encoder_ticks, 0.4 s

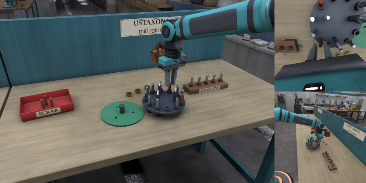R joints 19 0 107 0 73 0, 613 -193 889, 0 0 -100, 33 94 0, 22. Base. Camera 225 545 1294, 53 -70 -48, -79 -61 0
2268,2048,3268,2048,2874,2049,22,0,0,2048

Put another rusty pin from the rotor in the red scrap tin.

2267,2049,3277,2047,2863,2049,22,0,0,2048
